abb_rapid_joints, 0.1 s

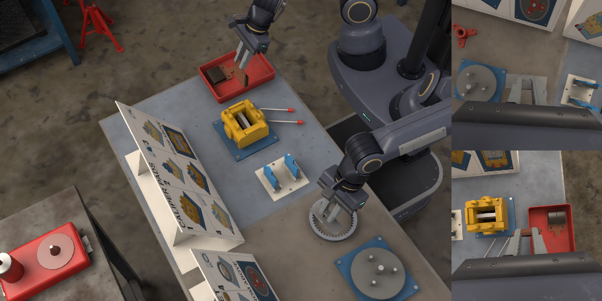R joints 32 15 53 109 130 -53 41, 480 -194 169, 42 0 -91, 0 -100 0, 19. L joints 37 20 40 92 137 -56 25, 528 334 166, 35 7 -93, 18 -98 0, 17. Torso joints 445. Base. Camera 915 702 1367, -18 -47 -86, -88 47 -7
T_ROB_R: MoveAbsJ [32.1,15.3,52.8,108.8,130.5,-52.5,41.5], vmax, fine, tool0;
T_ROB_R: g_MoveTo 19.5;
T_ROB_L: MoveAbsJ [37.5,19.5,40.3,92.2,137.2,-56.3,24.6], vmax, fine, tool0;
T_ROB_L: g_MoveTo 17.1;
Set_torso [444.8];
Set_base [0.0,0.0,0.0];

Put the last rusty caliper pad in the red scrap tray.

T_ROB_R: MoveAbsJ [42.4,7.5,52.1,118.2,133.4,-39.1,35.4], vmax, fine, tool0;
T_ROB_R: g_MoveTo 0.0;
T_ROB_L: MoveAbsJ [37.4,19.5,40.3,92.2,137.1,-56.3,24.6], vmax, fine, tool0;
T_ROB_L: g_MoveTo 0.4;
